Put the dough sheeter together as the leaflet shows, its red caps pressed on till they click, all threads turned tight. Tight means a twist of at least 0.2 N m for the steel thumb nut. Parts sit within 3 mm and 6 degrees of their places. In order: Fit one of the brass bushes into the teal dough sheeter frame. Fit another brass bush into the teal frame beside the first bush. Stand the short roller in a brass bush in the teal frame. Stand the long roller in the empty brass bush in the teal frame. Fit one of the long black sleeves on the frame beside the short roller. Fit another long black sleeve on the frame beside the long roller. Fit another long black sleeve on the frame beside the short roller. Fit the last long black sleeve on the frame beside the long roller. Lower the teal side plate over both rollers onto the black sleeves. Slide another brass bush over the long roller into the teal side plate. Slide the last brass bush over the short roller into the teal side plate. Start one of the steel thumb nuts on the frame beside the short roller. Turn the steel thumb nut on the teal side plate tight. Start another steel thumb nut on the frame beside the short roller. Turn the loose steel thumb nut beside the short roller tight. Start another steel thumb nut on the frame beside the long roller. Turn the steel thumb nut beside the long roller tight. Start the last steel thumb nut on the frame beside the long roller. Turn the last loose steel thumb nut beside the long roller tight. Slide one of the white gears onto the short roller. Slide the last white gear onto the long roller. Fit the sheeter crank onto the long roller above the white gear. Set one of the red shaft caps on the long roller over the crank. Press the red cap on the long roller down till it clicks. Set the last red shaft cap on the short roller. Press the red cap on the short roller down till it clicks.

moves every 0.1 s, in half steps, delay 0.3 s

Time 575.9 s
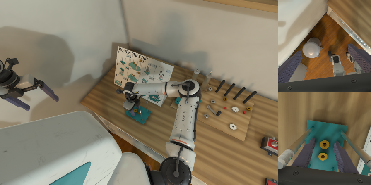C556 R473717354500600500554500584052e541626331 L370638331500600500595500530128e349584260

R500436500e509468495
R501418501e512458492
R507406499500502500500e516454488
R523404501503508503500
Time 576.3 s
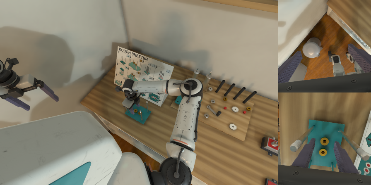C556 R473709354500600500554500584052e542623330 L370638331500600500595500530128e349584260

R541410503503514506500
R561422506503518506500
R573434508505520506500
R583446513505520506500
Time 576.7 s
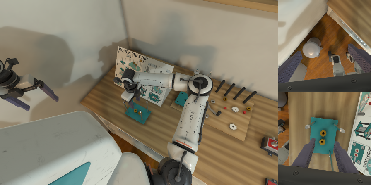C556 R477688355498600502558500582052e546614327 L370638331500600500595500530128e349584260

R588454519505520506500
R591462525505520506500
R594468527505520506500
R594474530507522504500
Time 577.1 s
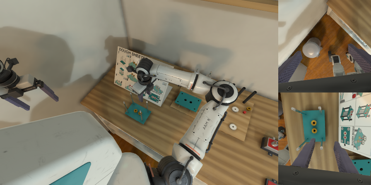C556 R496673358492599508571500571052e566612314 L370638331500600500595500530128e349584260

R594480536507522504500
R593484542508520503500e534512457
R593488544508520503500
R592492546508520503500
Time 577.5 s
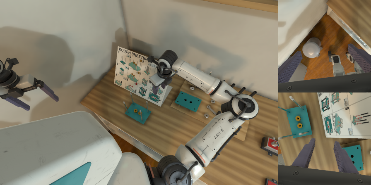C556 R517667365489598514581501558052e577617303 L370638331500600500595500530128e349584260

R592496549508520503500
R589500554510522505500
R587502558511522503500
R587506561510520502500
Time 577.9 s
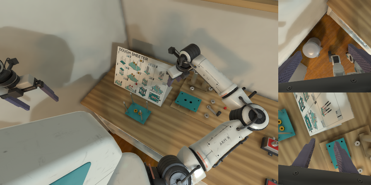C556 R535665373488597521588500547052e581619298 L370638331500600500595500530128e349584260

R584510564510520502500
R580514568510522502500
R575518569511522500500e487490521
R570526572511520500500
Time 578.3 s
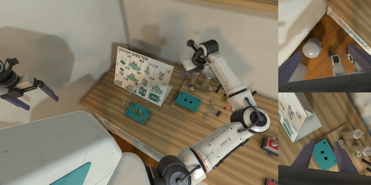C556 R555666386489595529595501532052e582621296 L370638331500600500595500530128e349584260

R565532570511518500500
R550542557507512499500
R532542541504508499500
R515534525
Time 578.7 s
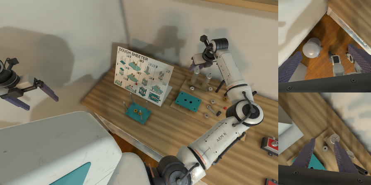C556 R573672404493592538599501515052e577619303 L370638331500600500595500530128e349584260

R504526510
R500514503
hold
hold
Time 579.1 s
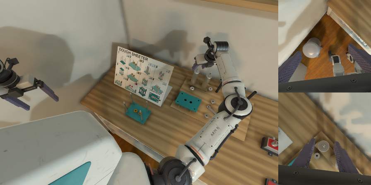C556 R578679409495592540599500512052e574621308 L370638331500600500595500530128e349584260

R497520500
R496538498500498500500
R499542499
R500536500
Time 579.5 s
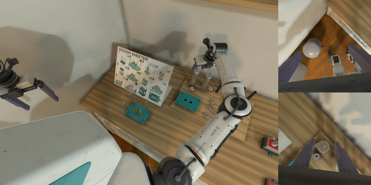C556 R578682409495591540599500512052e574622308 L370638331500600500595500530128e349584260

R500524500
R500514500
hold
hold
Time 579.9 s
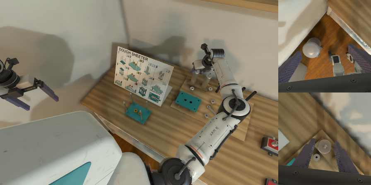C556 R578689409495591540599500512052e574624307 L370638331500600500595500530128e349584260

hold
R499500499500500500460
R500500500500500500460
R500500500500500500460
hold
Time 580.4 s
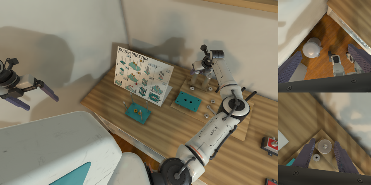C556 R578690409495591540599500512052e574624307 L370638331500600500595500530128e349584260

R500500500500500500462
hold
R500492500
R500480500
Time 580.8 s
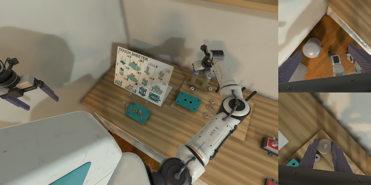C556 R578690409495591540599500512035e574624307 L370638331500600500595500530128e349584260

R497458497
R493442490
R481428474501498499500
R465424456501496501500
R451428442501496501500
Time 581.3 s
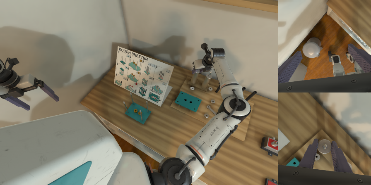C556 R577685409495592540599500512035e575622306 L370638331500600500595500530128e349584260

R444436434500496500500
R437442433499496501500
R432450432499496501500
R426454435500496500500
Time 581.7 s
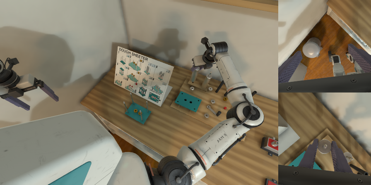C556 R569669398495591541599499515035e582622296 L370638331500600500595500530128e349584260

R423456435500496503500
R420460438500494503500
R417462440
R413466442499496501500
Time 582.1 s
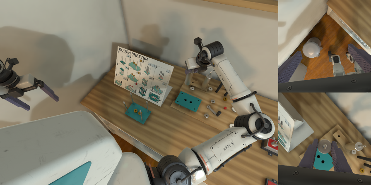C556 R554658384494591541599499517035e585623290 L370638331500600500595500530128e349584260

R410468444499494501500e490478512
R407470447
R407472450500496500500
R404478453499494501500
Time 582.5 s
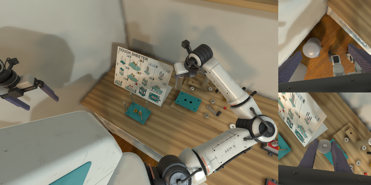C556 R536651370492591540598500520035e584620291 L370638331500600500595500530128e349584260

R401480455499494501500
R400484460
R398488464500496500500
R396494468e449450545
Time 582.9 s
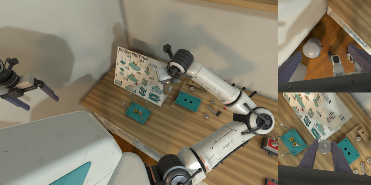C556 R518645361491591540597500523035e581616296 L370638331500600500595500530128e350584260

R398500472499496501500
R400514478499494501500
R406532484
R430558489501498501500
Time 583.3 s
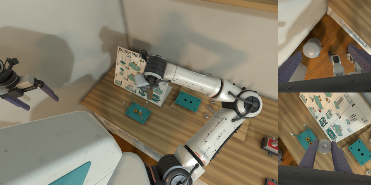C556 R495643353490591540597499525035e571605307 L370638331500600500595500530128e350584260

R466584496e481516521
R492600500e501532513
R501604499e504542513
R503596500e502538511
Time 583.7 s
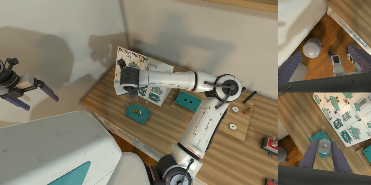C556 R474654349489591539596500528035e557602318 L369638331500600500595500530128e349584260

R503578500e500530508
R501556499e498522507
R501536499
R501520499
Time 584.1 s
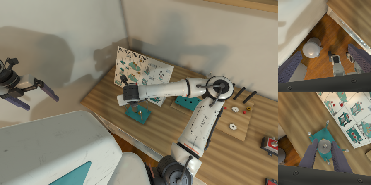C556 R474674349488591539596500528035e557608320 L370638331500600500595500530128e349584260

hold
hold
hold
hold
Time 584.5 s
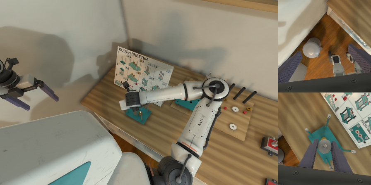C556 R474684349488591539596500528035e557612321 L370638331500600500595500530128e349584260

R497498508
R495500515
R494502520
R494502522
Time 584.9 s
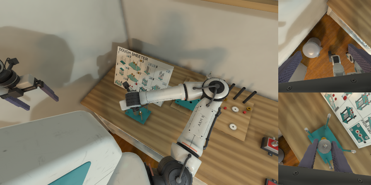C556 R474683350488591539596500528035e557612321 L370638331500600500595500530128e349584260

R495502521500500500500
R495502518
R497504511
R497506506
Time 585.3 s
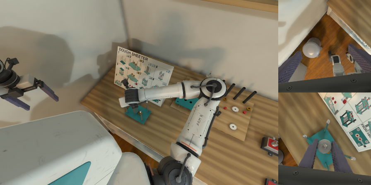C556 R473684354489591539596500528035e555613322 L370638331500600500595500530128e349584260

R499508501
R500508500
R501510499
R501512499
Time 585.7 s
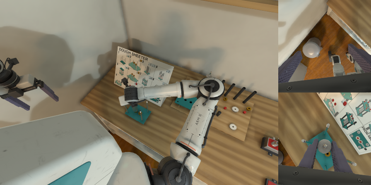C556 R472686356489591539596500528035e554614323 L370638331500600500595500530128e349584260

R500512500
R500508500
R500504500
hold
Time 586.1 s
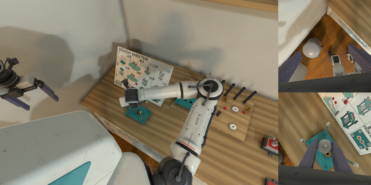C556 R472689356489591539596500528035e554615323 L370638331500600500595500530128e349584260

hold
R500500500500500500517
hold
hold
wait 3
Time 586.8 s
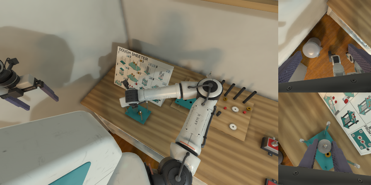C556 R472690356488591539596500528035e554616323 L370638331500600500595500530128e349584260

R501494499
R500480500
R500462500e500478494
R500444500e503470492
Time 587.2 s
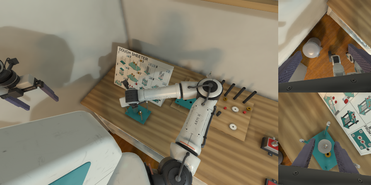C556 R472690356488591539596500528052e554616323 L370638331500600500595500530128e349584260

R515430505500504500500
R541422514499510499500
R564428522499514499500
R581442528500518500500
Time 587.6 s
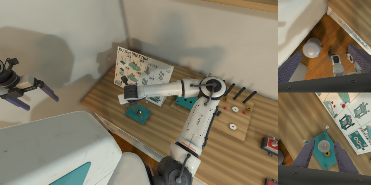C556 R474677357489591539596500527052e556610321 L370638331500600500595500530128e349584260

R591458533500522500500
R598470535500522500500e548508458
R601478535500522500500
R601484535500522500500
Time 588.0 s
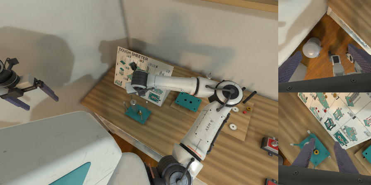C556 R491664363494591540599500514052e566610313 L370638331500600500595500530128e349584260

R602490536501522499500
R602494536500522497500
R601496535500522497500
R603500535501522499500
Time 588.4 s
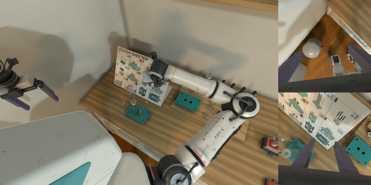C556 R511660370499592540600501499052e574613306 L370638331500600500595500530128e349584260

R603502535500522500500
R602504536501522499500
R601508535501522499500
R602512533501522499500
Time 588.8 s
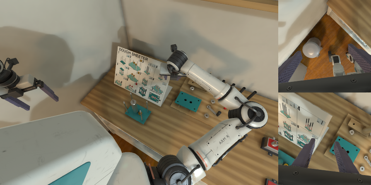C556 R537660378507592539598501480052e580618298 L370638331500600500595500530128e349584260

R601514535501522499500e503502494
R601516535500522497500e500494497
R599518533501522499500
R598522532501522499500
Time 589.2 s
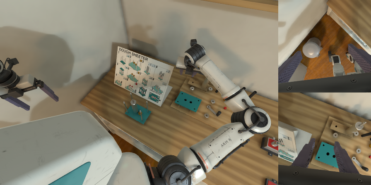C556 R557662385513592538594501466052e582620296 L370638331500600500595500530128e349584260

R596530533501520499500
R594536533501520499500
R581542528501516499500
R559544522501510499500
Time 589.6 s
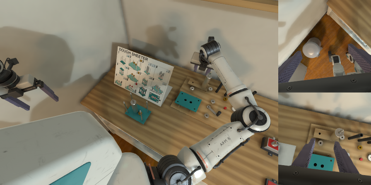C556 R582668393520592535586500449052e581620297 L370638331500600500595500530128e349584260

R535540514
R512532508501502499500
R503522503
hold
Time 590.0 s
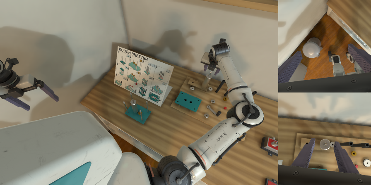C556 R596677398523592533581500442052e579621301 L370638331500600500595500530128e349584260

hold
hold
R500510500500492500500
R499520499500486500500
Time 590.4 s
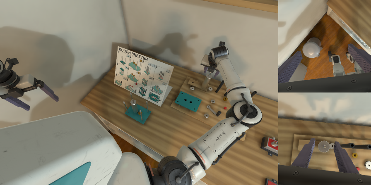C556 R596680398524591533581500442052e579622301 L370638331500600500595500530128e349584260

R499530499
R497536500
R499532501
R500522500
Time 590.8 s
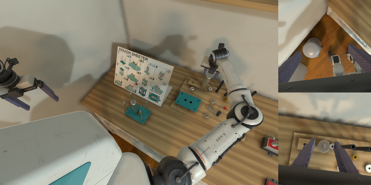C556 R596683398522591535585500447052e580622300 L370638331500600500595500530128e349584260

R500514500
R500510500
hold
hold
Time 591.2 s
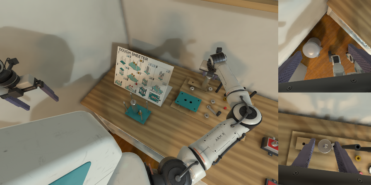C556 R596689398522591534585500447052e580624300 L370638331500600500595500530128e349584260

hold
R500500500500500500460
R500500500500500500460
R500500500500500500460
hold
R500500500500500500462
hold
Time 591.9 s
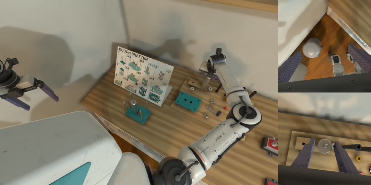C556 R596690398522591535585500447049e580624300 L370638331500600500595500530128e349584260

R500492500
R500478500
R497464491500498500500
R493456471500496500500
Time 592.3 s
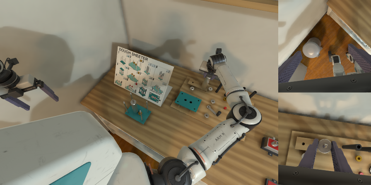C556 R596690398522591534585500447035e580624300 L370638331500600500595500530128e349584260

R486456444500490500500
R479460419500482500500
R471466404500476500500
R462470404500470503500
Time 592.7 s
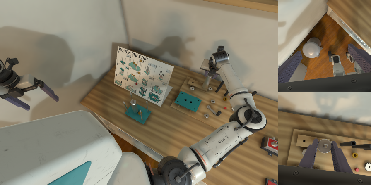C556 R595683394521591535586500449035e582624297 L370638331500600500595500530128e349584260

R455474405499466501500e520544413
R450476408499466501500e511546427
R441478410499466501500
R435478413499466501500
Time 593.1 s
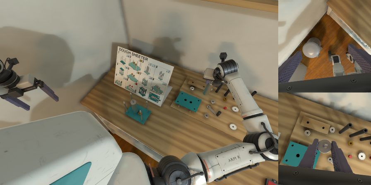C556 R587675371513591539595500470035e591633273 L370638331500600500595500530128e349584260

R428478417500464500500
R421480424500464500500e496526460
R413482433499466501500e497522476
R407484441499466501500e498512489
